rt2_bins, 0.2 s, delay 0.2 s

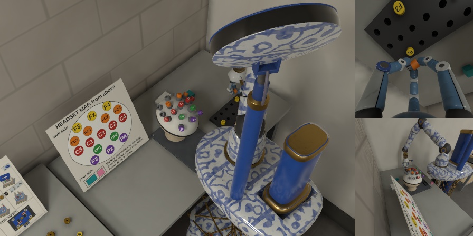R 405 -292 822, 0 0 -100, 84 54 0, 18, tips 0 -17 146, 15 8 146, -15 9 146. Base. Camera -493 748 2331, 49 -37 -79, -61 -79 -1

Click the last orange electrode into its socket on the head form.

0 150 118 115 128 128 100 250 128 128 128 128 128 128 127 128 129 128 128 128
